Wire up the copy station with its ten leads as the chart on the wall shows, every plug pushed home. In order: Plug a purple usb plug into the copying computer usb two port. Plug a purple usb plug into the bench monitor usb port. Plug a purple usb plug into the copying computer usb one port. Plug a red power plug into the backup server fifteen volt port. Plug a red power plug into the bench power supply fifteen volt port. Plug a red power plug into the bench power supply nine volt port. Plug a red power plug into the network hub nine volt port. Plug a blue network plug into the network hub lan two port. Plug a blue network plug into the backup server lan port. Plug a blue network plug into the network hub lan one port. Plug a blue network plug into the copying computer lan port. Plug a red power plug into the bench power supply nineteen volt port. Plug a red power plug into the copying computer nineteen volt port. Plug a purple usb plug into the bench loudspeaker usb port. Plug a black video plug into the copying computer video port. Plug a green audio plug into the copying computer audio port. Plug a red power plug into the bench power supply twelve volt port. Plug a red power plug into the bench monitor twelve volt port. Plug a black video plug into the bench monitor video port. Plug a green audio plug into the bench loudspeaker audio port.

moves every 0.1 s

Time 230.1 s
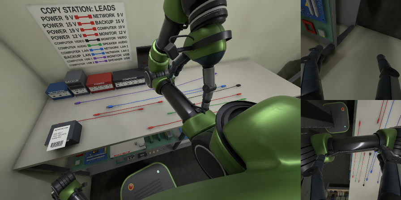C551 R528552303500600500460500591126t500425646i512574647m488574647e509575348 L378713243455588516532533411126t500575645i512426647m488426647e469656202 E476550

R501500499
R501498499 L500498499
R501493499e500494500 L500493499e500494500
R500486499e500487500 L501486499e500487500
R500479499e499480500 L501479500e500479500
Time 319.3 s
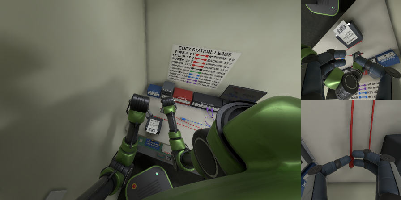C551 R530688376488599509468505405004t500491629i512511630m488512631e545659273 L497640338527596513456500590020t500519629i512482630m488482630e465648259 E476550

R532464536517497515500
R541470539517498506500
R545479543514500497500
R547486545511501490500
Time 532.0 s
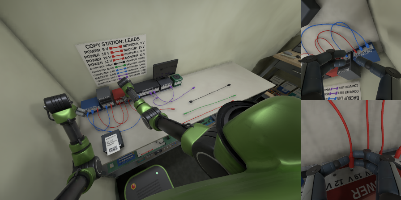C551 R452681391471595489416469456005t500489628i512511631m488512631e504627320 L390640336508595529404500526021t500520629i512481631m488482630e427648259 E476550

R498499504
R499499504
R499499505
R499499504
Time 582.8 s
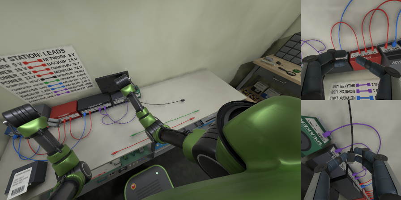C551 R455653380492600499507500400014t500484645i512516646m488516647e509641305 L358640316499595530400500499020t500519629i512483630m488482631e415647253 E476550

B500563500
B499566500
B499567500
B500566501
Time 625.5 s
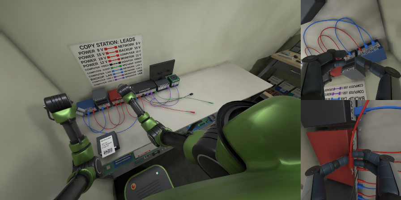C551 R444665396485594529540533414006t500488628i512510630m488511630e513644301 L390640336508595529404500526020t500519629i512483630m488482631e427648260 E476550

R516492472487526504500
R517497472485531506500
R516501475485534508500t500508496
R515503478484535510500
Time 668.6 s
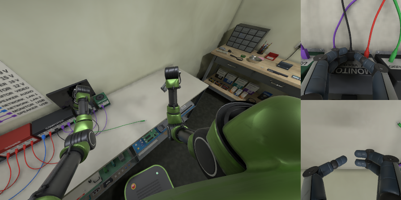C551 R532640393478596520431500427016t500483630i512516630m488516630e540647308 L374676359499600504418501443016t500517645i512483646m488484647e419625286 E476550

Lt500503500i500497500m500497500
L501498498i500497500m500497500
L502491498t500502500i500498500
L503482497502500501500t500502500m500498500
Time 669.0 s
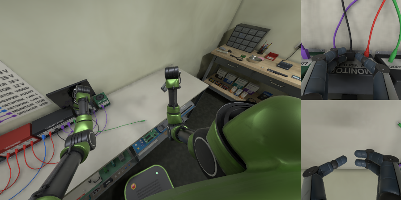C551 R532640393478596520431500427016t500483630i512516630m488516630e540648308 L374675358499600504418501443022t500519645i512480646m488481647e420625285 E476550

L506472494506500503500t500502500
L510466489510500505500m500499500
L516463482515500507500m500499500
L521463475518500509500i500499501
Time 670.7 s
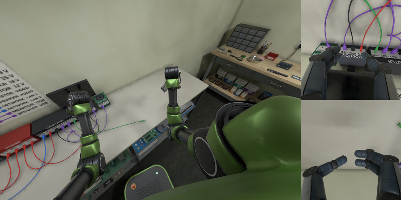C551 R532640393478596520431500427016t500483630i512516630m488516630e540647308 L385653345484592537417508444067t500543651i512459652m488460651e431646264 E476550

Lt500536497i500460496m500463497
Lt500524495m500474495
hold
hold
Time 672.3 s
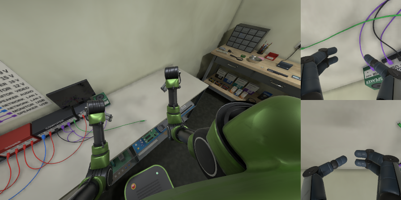C551 R532640393478596520431500427016t500483630i512516630m488516630e540647308 L421662338510598519404505526058t500538637i512462640m488465637e441653252 E476550

L544507480494537503500t500488490i500511489m500511491
L541506480495537504500t500489494i500511493m500511496
L539505479496537505500t500490498i500510498m500510499
L537504479497538506500t500494499i500512499m500505499
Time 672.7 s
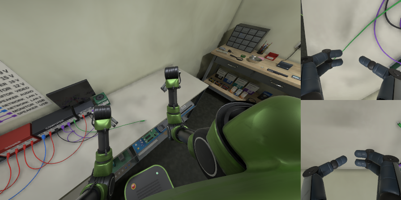C551 R532640393478596520431500427016t500483630i512516630m488516630e540647309 L434664332511599508422503562032t500525630i512475631m488477631e444656245 E476550

L536503479498538506500t500495500i500505500m500505500
L533503479498537507500t500495500i500505500m500505500
L531502479499536507500t500497499i500501499m500502499
L528500481500533507500t500490495i500508497m500508497
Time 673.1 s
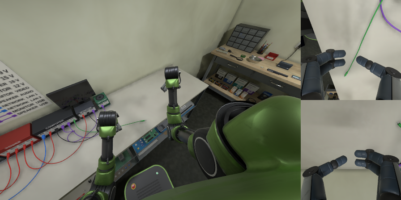C551 R532640393478596520431500427016t500483630i512516630m488516630e540647309 L445665325505600503454500589022t500520629i512481630m488481630e446658238 E476550

L524500483501529506500t500497499i500502499m500502499
L518499487501523505500t500492496i500506498m500507498
L513499490501517504500t500503503i500498502m500498502
L507499494501511502500
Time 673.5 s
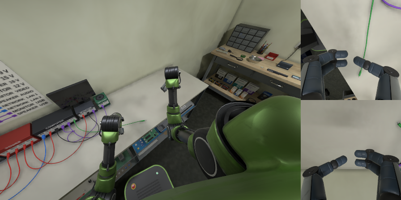C551 R532640393478596520431500427016t500483630i512516630m488516630e540647309 L450665322500600503476497597012t500514626i512485629m488486629e447659232 E476550

hold
L501499498
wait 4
L500500498
hold
hold
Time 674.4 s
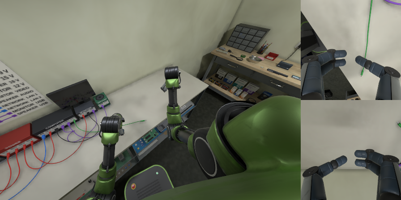C551 R532640393478596520431500427016t500483630i512516630m488516630e540647309 L451665321499600504481496598019t500518630i512483631m488482631e447659231 E476550

hold
B500499500
B502492500
B505480500
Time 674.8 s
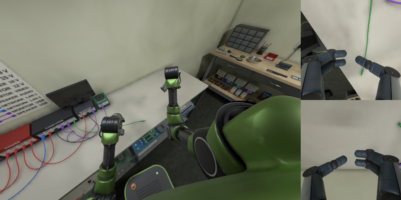C551 R532639394479596520431500427016t500483630i512516630m488516630e540648309 L452665321500600504481496598019t500518630i512483631m488482631e447659231 E476550

B509465500
B512453500
L505500503 B514446501
B515444501
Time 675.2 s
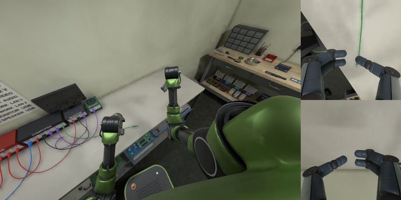C551 R532640394478596520431500427016t500483630i512516630m488516630e537647307 L451665321499600504481496598019t500518630i512483631m488482631e444659229 E476550

B514446500
B512453500
B510464500
B506478500
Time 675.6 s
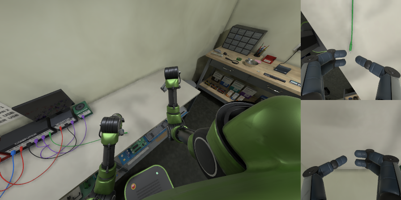C551 R531640393478596520431499427016t500483630i512516630m488516630e537647307 L450665320499600504481496598019t500518630i512483631m488482631e444659229 E476550

B502491500
hold
hold
hold
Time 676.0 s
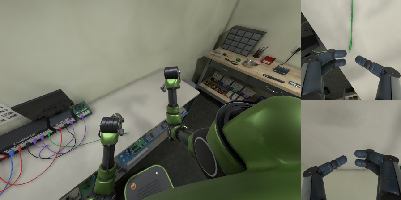C551 R532640393479596520431500427016t500483630i512516630m488516630e540648309 L451665321500600504481496598019t500518630i512483631m488482631e447659231 E476550

hold
hold
hold
hold
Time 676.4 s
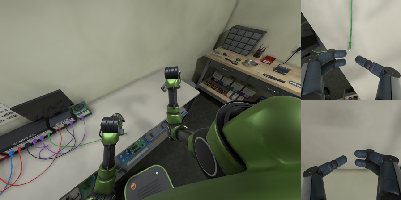C551 R532640393478596520431500427016t500483630i512516630m488516630e539647308 L451665321499600504481496598019t500518630i512483631m488482631e446659231 E476550

hold
hold
hold
hold
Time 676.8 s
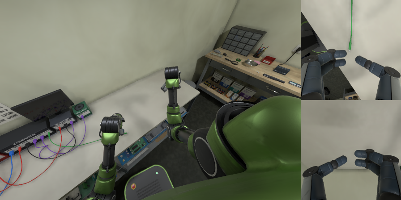C551 R532640393478596520431500427016t500483630i512516630m488516630e540647309 L451665321499600504481496598019t500518630i512483631m488482631e447659231 E476550

L500510500
L500522500
L499536499
L499544499
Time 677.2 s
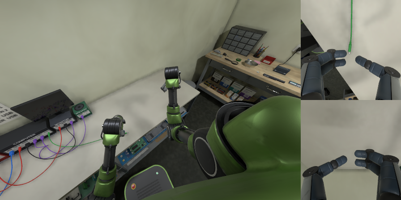C551 R532640393478596520431500427016t500483630i512516630m488516630e540647309 L451673321499600504481496598019t500518630i512483631m488482631e446659228 E476550

L500546499
L500543499
L500534498
L500526498
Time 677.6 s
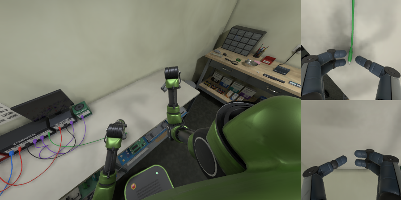C551 R532640393478596520431500427016t500483630i512516630m488516630e540647309 L451686321499600504481496598019t500519630i512483631m488482631e446660222 E476550

L500516498
L500510499
hold
hold
hold
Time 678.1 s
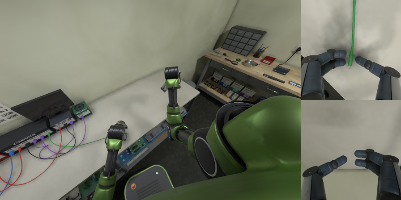C551 R532640393478596520431500427016t500483630i512516630m488516630e540647309 L451689321499600504481496598019t500518629i512483631m488482631e445660220 E476550

Lt500496500i500504500m500504500
Lt500495500i500505500m500505500
hold
Lt500495500i500505500m500505500
Lt500496500i500505500m500505500
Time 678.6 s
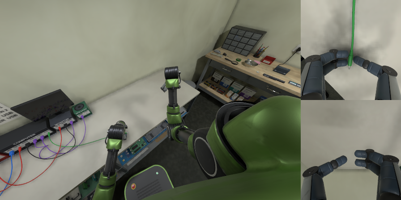C551 R532640393478596520431500427016t500483630i512516630m488516630e540647309 L451689322499600504481496598009t500513629i512487630m488487630e445660220 E476550

Lt500496500i500505500m500505500
Lt500501500i500502500m500500501
Lt500499499i500501499m500501499
Lt500497498i500502498m500502498
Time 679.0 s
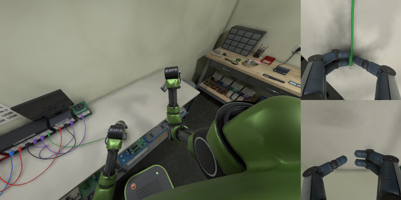C551 R532640393478596520431500427016t500483630i512516630m488516630e540647309 L451689322499600504481496598005t500512629i512490631m488489631e445660220 E476550

Lt500496498
hold
hold
L500499498
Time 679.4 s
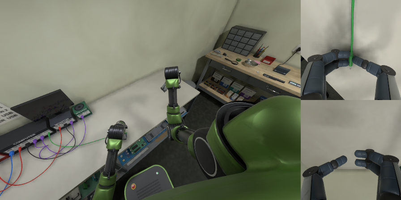C551 R532640393478596520431500427016t500483630i512516630m488516630e540647309 L451689321499600504481496598004t500511628i512490630m488490630e445660220 E476550

hold
L500498499
L500497499
hold
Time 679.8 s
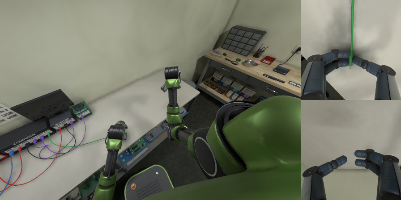C551 R532640393478596520431500427016t500483630i512516630m488516630e540647309 L451689321499600504481496598004t500511628i512490630m488490630e445660220 E476550

L500497499
hold
hold
hold
L499492500500499500500
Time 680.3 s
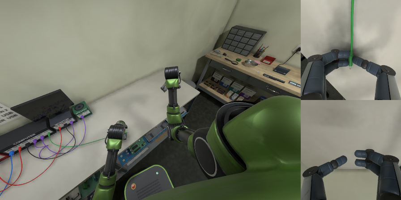C551 R532640393478596520431500427016t500483630i512516630m488516630e540647309 L451688321499600504481496598004t500511628i512490630m488490630e445660220 E476550

L497484501501499499500
L493472503503498496500
L487464506505496493500
L476458512509494490500
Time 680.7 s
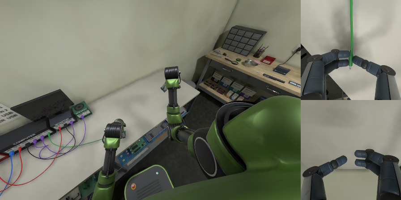C551 R532640393478596520431500427016t500483630i512516630m488516630e540647309 L450683322501600506480495598004t500511628i512490630m488490630e446660222 E476550

L466457518511491489500
L455463527513490491500
L447471534512489494500
L442480538511489498500
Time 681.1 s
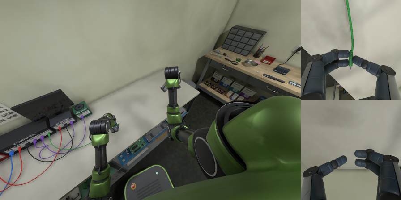C551 R532640393478596520431500427016t500483630i512516630m488516630e540647309 L438669331512597520468485594004t500511628i512490630m488490630e444659228 E476550

L439485538509489501500
L438489537508489504500
L436490535507489506500
L435491532507489507500
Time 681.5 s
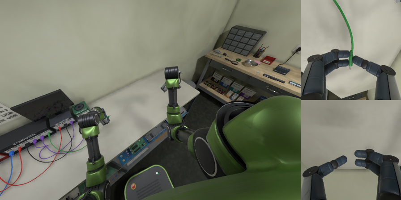C551 R532640393478596520431500427016t500483630i512516630m488516630e540647309 L420665342509595529459477588004t500511628i512490630m488490630e440658238 E476550

L434491530506489507500
L433492527505490507500
L432493525504490508500
L432495522503490509500
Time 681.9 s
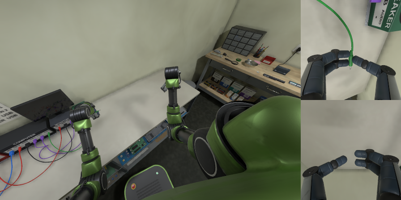C551 R532640393478596520431500427016t500483630i512516630m488516630e540647308 L396662353497594535450468580004t500511628i512490630m488490630e434654247 E476550

L435496520503490510500
L442500517501491510500
L451503513500492510500
L465507510499494509500
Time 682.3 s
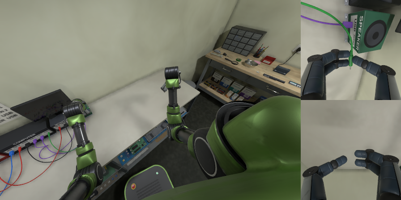C551 R532640393478596520431500427016t500483630i512516630m488516630e540648308 L376662360484592536445462575004t500511628i512490630m488490630e428651254 E476550

L477509508498496508500
L487509506
L494508504
L497507502
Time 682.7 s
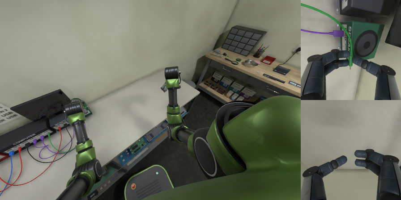C551 R532640393478596520431500427016t500483630i512516630m488516630e540647308 L370665362477591533446459573004t500511628i512490630m488490630e427649256 E476550

L498508502
L498509502
L498511502
hold
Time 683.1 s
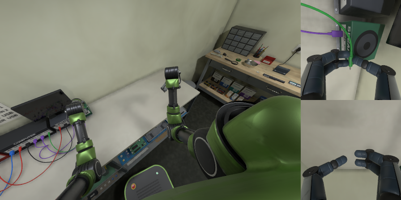C551 R532640393478596520431500427016t500483630i512516630m488516630e540648309 L369666364476591534446458573004t500511628i512490629m488490629e426649258 E476550

L498510501
L498509501
hold
hold
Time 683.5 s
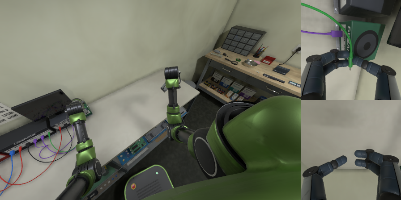C551 R531640394478596520431500427016t500483630i512516630m488516630e539648309 L368666364476591534446458573005t500511627i512488629m488489629e426649258 E476550

L503498494499497499500t500495499i500506499m500504499
L508489487499493498500t500493497i500508498m500507498
L514487480498486496500t500492496
L519489475497479494500m500507497
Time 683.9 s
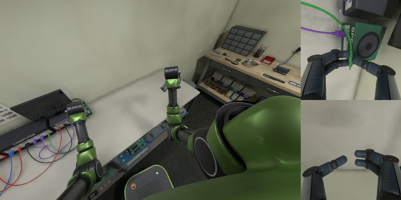C551 R532640393479596520431500427016t500483630i512516630m488516630e540647308 L371665360476592531440461570004t500510628i512490630m488489630e428650256 E476550

L522493473498471491500i500507496
L521498474500466489500
L519501478503463488500
L516503481505462487500
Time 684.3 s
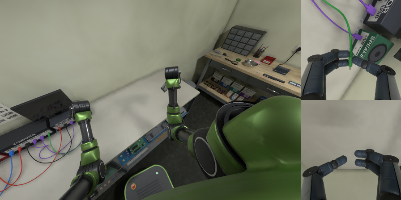C551 R532640393478596520431500427016t500483630i512516630m488516630e540648309 L376663353477594523420468550004t500510628i512490630m488489630e431650257 E476550

L514502483507462487500
L513502485508462488500
L511501486508462489500
L509501488508462490500
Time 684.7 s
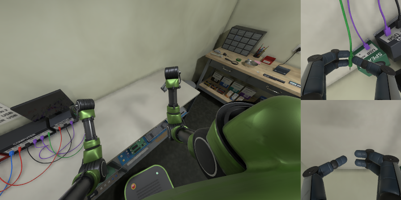C551 R532640393478596520431500427016t500483630i512516630m488516630e540647308 L381665348481596522403478510004t500510628i512490630m488490630e433650258 E476550

L507502490508462491500
L504505492507462492500
L499509496504461494500
L494515502499463494500
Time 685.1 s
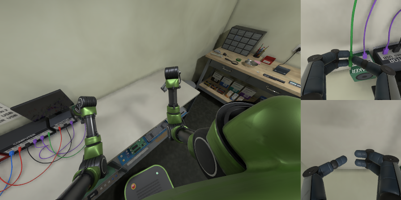C551 R532640393478596520431500427016t500483630i512516630m488516630e540647308 L383666345480596522408490461004t500510628i512490630m488489630e432647262 E476550

L489524510490472493500
L485531515484482492500
L483532517482491492500
L484527514485496493500
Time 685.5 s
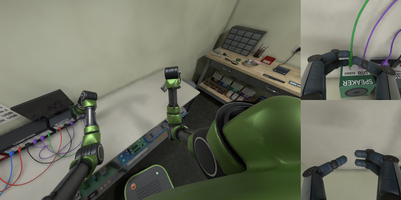C551 R532640393478596520431500427016t500483630i512516630m488516630e540647308 L379675349484599504420490440004t500510628i512490630m488489630e427637275 E476550

L487520511490499495500
L491513507495500496500
L495507504498500498500
Lt500493497m500507496
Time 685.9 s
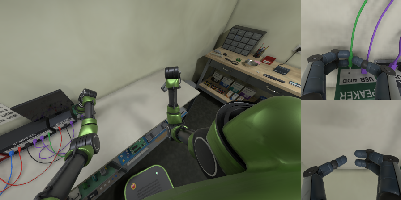C551 R532640393478596520431500427016t500483630i512516630m488516630e540648308 L376681352489599494421488440004t500510628i512490630m488489630e423629283 E476550

hold
hold
L500499499
hold
L500498499499501499500
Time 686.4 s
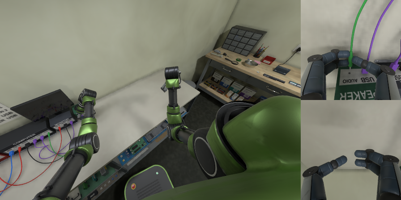C551 R532640393478596520431500427016t500483630i512516630m488516630e540648308 L376681352489599494421488440004t500510628i512490630m488490630e423629283 E476550

L500497500498502498500
L499496501497502498500
L498497502
L497498503
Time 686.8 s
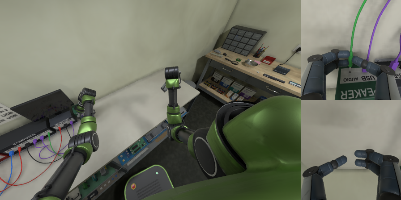C551 R532640393478596520431500427016t500483630i512516630m488516630e540647308 L376681352491599492419488442004t500510628i512490630m488490630e423627285 E476550

L497499503
L497499503
L497499503
L497499503
